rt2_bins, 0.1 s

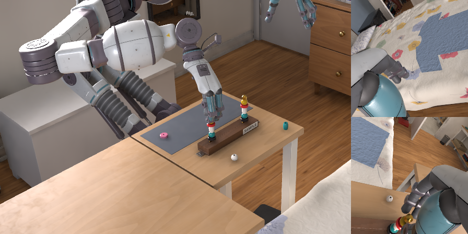R 652 -483 124, -1 0 -100, 73 -68 -1, 19, tips 20 39 153, 34 77 154, 9 79 155. L 744 -52 269, 0 0 -100, -100 0 0, 119, tips 22 14 152, 30 -130 154, 6 -130 154. Camera 1356 -1842 1058, -44 73 -52, 87 48 -7

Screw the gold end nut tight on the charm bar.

0 128 127 127 127 128 162 213 128 128 128 128 128 128 128 128 128 128 128 128 128 128 128 0 128 128 128 128 128 128 128 128 128
